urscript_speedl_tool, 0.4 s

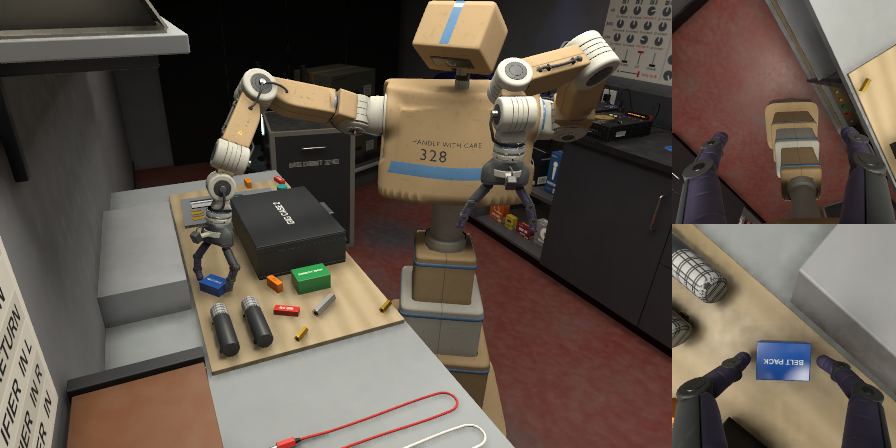R -303 646 994, -13 97 -22, -87 0 49, 77, tips 0 -47 146, 0 46 147. L 340 457 913, 0 100 0, -99 0 14, 126, tips 0 75 146, 0 -74 147. Base. Camera 686, 0 45 90, 100 1 0

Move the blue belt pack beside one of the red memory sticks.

speedl(in_tool([0.000, 0.000, 0.000, 0.00, 0.00, 0.00]), a=5) # right
rq_move(130) # right
set_thumb([0.000, 0.017, 0.000]) # right
set_index([0.000, -0.019, 0.000]) # right
speedl(in_tool([0.000, 0.000, 0.000, 0.00, 0.00, 0.00]), a=5) # left
rq_move(0) # left
set_thumb([0.000, 0.000, 0.000]) # left
set_index([0.000, 0.000, 0.000]) # left
set_base([0.000, 0.000, 0.000])
